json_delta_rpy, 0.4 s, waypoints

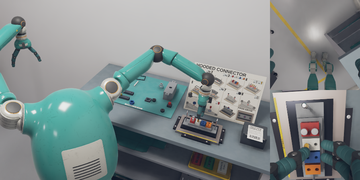R -124 -688 96, -1 1 -100, 63 -77 -1, 16, tips 0 -17 144, 12 18 146, -12 16 146. L 553 99 273, 0 0 -100, 0 -100 0, 126, tips 0 75 145, 12 -74 147, -12 -74 147. Base. Camera -999 208 1031, 73 -40 -55, -46 -89 4

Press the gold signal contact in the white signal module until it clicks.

{"right": {"position": {"x": -0.5, "y": 1.3, "z": -9.6}, "rotation": {"roll": -0.2, "pitch": -0.5, "yaw": -0.2}, "grip": 0.16, "thumb": {"thumb_x": 0.0, "thumb_y": -4.1, "thumb_z": 1.9}, "index": {"index_x": 0.0, "index_y": 0.2, "index_z": 0.3}, "middle": {"middle_x": 0.0, "middle_y": -0.2, "middle_z": -0.2}}, "left": {"position": {"x": -0.2, "y": -1.7, "z": 0.4}, "rotation": {"roll": 0.1, "pitch": 0.1, "yaw": 0.0}}, "base": {"forward": -0.8, "left": -0.4, "turn_left": 0.0}}
